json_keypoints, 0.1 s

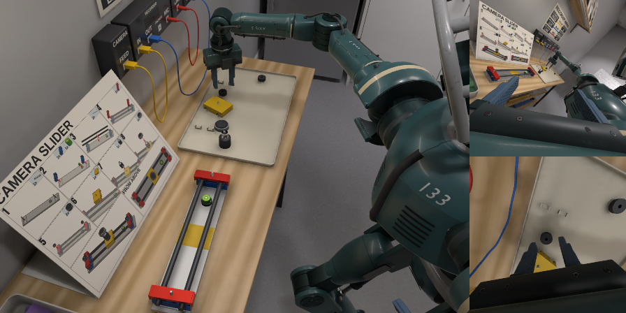R 359 -657 53, -1 -1 -100, -98 -19 1, 43. L 308 243 307, 19 -97 -13, -88 -22 42, 110. Base. Camera 482 395 792, -11 -69 -71, -99 15 0
{"right": {"points": [360.2, -655.8, 173.4, 389.7, -651.3, 53.0, 327.8, -663.0, 53.9]}, "left": {"points": [285.2, 359.5, 322.1, 250.3, 228.1, 334.3, 364.7, 257.0, 279.6]}, "base": [0.0, 0.0, 0.000]}

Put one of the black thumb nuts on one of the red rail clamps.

{"right": {"points": [360.6, -655.3, 168.5, 390.7, -650.8, 48.2, 328.9, -662.8, 48.8]}, "base": [0.0, -0.1, 0.000]}
